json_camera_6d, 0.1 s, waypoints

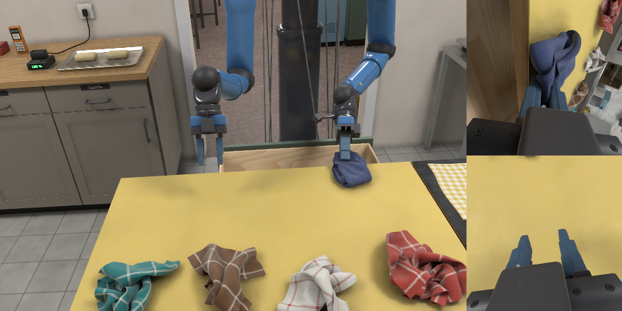R -61 14 1147, 6 100 5, -100 5 5, 40. L 341 9 1279, -11 91 -41, -16 -42 -89, 14. Base. Camera 1547, -7 -84 -54
{"right": {"position": [-0.061, 0.014, 1.147], "rotation": [-0.043, 0.049, -0.998, -0.997, 0.055, 0.045], "gripper": 0.040}, "left": {"position": [0.341, 0.009, 1.279], "rotation": [0.982, 0.030, -0.188, -0.158, -0.419, -0.894], "gripper": 0.014}, "base": [0.000, 0.000, 0.000]}

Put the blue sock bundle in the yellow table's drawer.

{"right": {"position": [-0.061, 0.015, 1.147], "rotation": [-0.040, 0.058, -0.998, -0.997, 0.057, 0.043], "gripper": 0.040}, "left": {"position": [0.340, -0.002, 1.270], "rotation": [0.981, 0.031, -0.191, -0.160, -0.421, -0.893], "gripper": 0.012}, "base": [0.000, -0.001, 0.000]}
